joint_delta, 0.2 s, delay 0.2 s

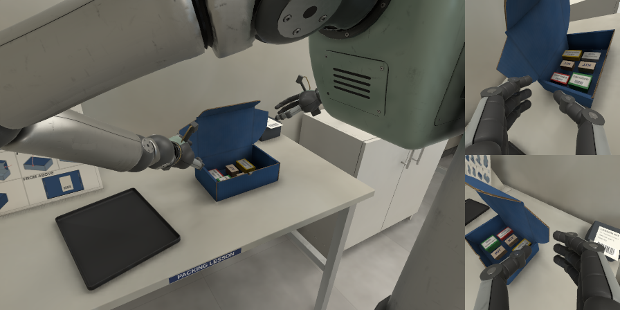R joints 22 60 -45 107 -24 -8 146, 589 -202 208, 61 56 -55, 69 -73 2, 36, tips 0 -27 145, 23 26 147, 0 26 146, -23 25 146. L joints 41 66 -90 111 10 -9 116, 528 180 163, 66 -57 -49, -75 -47 -46, 35, tips 0 27 145, 23 -26 147, 0 -26 147, -23 -26 146. Torso joints 869. Base. Camera -190 439 577, 76 -43 -48, -48 -88 2

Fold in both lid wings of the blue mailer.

Rt500499500i500500499m500500500r500500500 L558496581475342504846499t500500500i500500500m500500500r500500500 B500500500
